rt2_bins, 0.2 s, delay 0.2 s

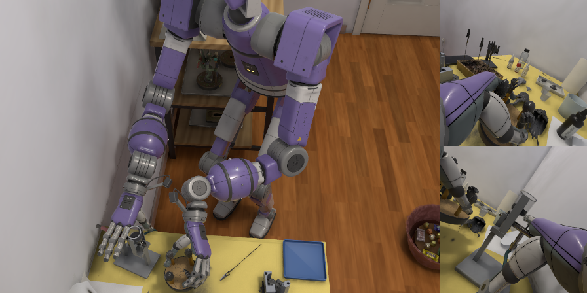R 648 -24 725, 45 16 -88, 85 24 47, 96, tips 47 -31 111, 27 148 91, 4 153 102, -18 145 97. L 652 149 749, 80 -17 -58, -23 -97 -3, 61, tips 16 -9 123, 21 -85 125, 4 -85 125, -13 -97 121. Base. Camera 1001 507 1827, -54 -35 -76, -54 84 0

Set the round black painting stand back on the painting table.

0 128 129 139 128 128 128 0 128 128 128 128 128 128 128 128 128 128 128 128 119 127 116 127 129 121 132 128 128 128 128 128 128 128 128 128 128 128 128 128 128 128
